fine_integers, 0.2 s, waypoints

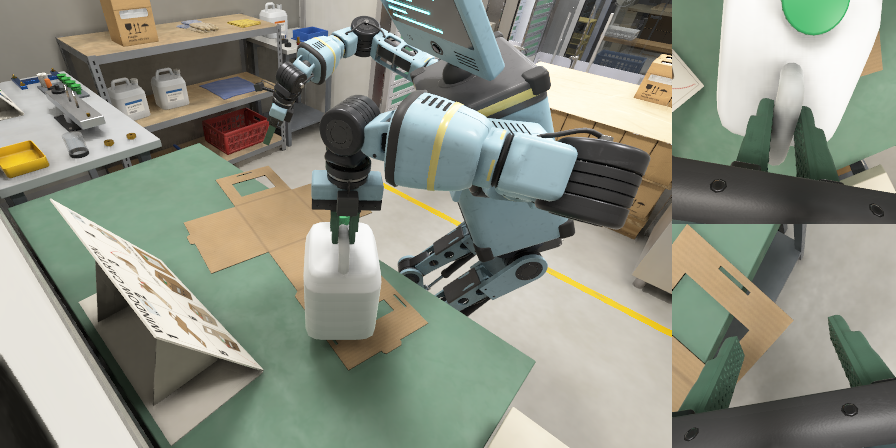R 632 -225 923, 38 -2 -92, -1 -100 1, 70. L 379 428 1062, 0 0 -100, -100 -6 0, 18. Base. Camera 392 946 1503, 0 -78 -63, -100 -4 4
63246,-22479,92333,30682,-100,6062,7030,37894,42808,106220,22882,-21450,-22,1827,0,0,0

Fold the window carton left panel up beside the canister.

63244,-22498,92324,30689,-98,6066,7030,40210,37759,106320,25598,-18023,94,0,-1,-8,0
